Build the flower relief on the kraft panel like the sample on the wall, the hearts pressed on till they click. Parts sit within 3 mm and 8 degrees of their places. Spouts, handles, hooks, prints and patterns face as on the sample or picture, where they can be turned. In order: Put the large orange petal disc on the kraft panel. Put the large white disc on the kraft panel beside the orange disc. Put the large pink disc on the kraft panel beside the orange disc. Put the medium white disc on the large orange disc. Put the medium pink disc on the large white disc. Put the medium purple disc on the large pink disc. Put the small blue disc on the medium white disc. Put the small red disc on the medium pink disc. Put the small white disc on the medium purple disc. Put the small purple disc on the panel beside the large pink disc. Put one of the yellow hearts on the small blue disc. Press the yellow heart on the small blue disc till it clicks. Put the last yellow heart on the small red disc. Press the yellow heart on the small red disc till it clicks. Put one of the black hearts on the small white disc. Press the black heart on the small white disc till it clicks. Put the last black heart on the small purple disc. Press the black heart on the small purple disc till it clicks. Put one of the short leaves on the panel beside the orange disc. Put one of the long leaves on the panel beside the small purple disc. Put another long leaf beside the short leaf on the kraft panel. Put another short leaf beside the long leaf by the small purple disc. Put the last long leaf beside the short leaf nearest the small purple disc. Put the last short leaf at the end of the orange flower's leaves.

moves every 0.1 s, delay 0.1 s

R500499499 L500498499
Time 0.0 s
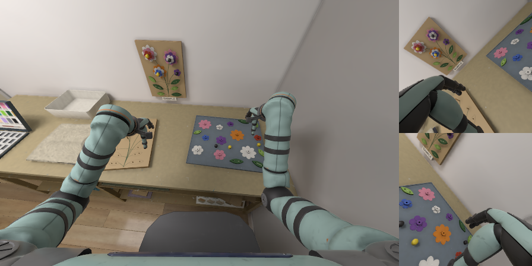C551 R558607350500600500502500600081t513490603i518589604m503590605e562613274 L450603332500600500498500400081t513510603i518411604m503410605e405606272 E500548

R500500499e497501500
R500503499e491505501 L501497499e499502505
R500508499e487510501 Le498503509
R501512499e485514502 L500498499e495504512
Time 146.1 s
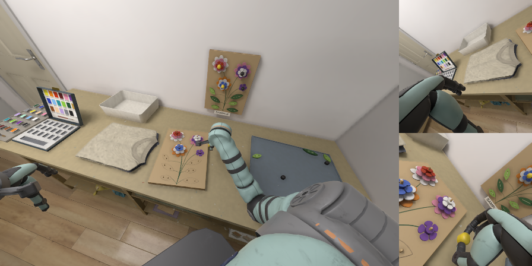C545 R518627356501600500501500600008t515525590i515552592m506538552e559622285 L409587285500600500549500413081t513510603i518411604m503410605e382587218 E470540

R449498507500488501500
R449499509500488501500
R451500510500489501500
R460504509500491501500e487488520
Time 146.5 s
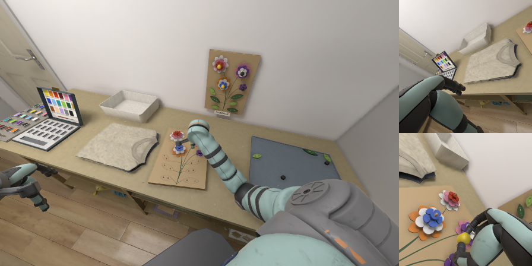C545 R495627359501600500483501599008t515525590i515552592m506538552e548619293 L409587285500600500549500413081t513510603i518411604m503410605e382587218 E470540

R471509507500493501500
R485513504500496502500
R497515501
R502510500
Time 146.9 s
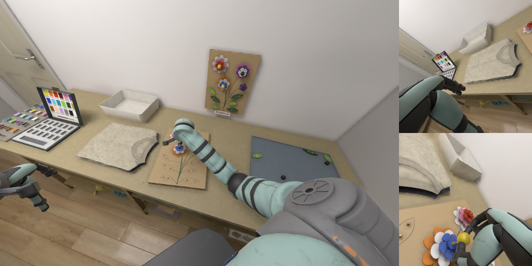C545 R481631362501600499473501596008t515525590i515552592m506538552e544615299 L409587285500600500549500413081t513510603i518411604m503410605e382587218 E470540

hold
hold
hold
hold
hold
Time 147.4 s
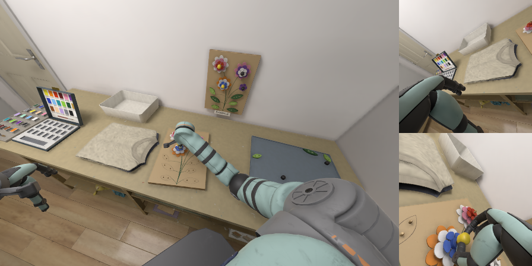C545 R481634362500600499473500596008t515525590i515552592m506538552e545615299 L409587285500600500549500413081t513510603i518411604m503410605e382587218 E470540

R502498499
hold
hold
hold
R501501500
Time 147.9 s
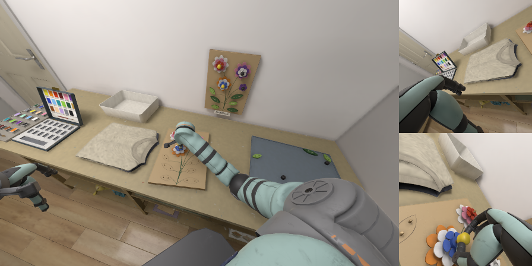C545 R481634362500600499473500596008t515525590i515552592m506538552e545615299 L409587285500600500549500413081t513510603i518411604m503410605e382587218 E470540

R501503500501500499500
R501503500
R501503500
R501503499
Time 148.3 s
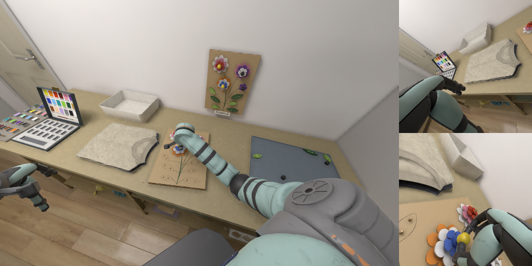C545 R481636362501600500473500596008t515525590i515552592m506538552e545615299 L409587285500600500549500413081t513510603i518411604m503410605e382587218 E470540

R501503499
hold
hold
Rt500503499
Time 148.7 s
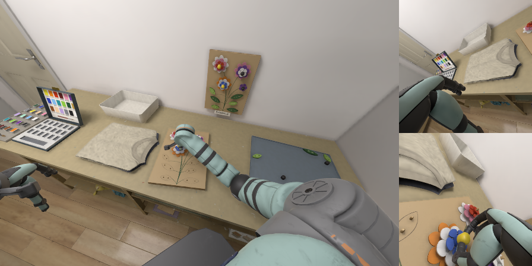C545 R481637362501600500473500596008t515525590i515552592m506538552e546616298 L409587285500600500549500413081t513510603i518411604m503410605e382587218 E470540

Rt500501500i500499500
Rt500499500i500501500
Rt500498500
Rt500498500i500502500
Rt500497500i500502500
Rt499496500i499504500
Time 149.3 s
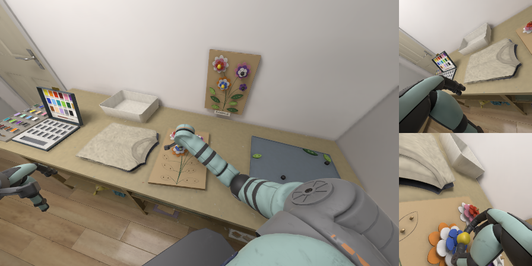C545 R481637362501600500473500596011t515522590i515554592m506538552e546616298 L409587285500600500549500413081t513510603i518411604m503410605e382587218 E470540

Rt499498500i499504500m500499503
Rm500499505
Rt500501500m500500506
R500498499m500500505
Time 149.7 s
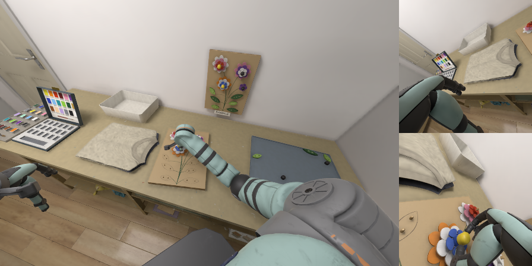C545 R481637362501600500473500596015t514520590i514558592m506537556e546616298 L409587285500600500549500413081t513510603i518411604m503410605e382587218 E470540

R501493499m499500505
R501489499t500503500i500497500
R501488499t501505500i501495500
R501489500i501495500m500500501
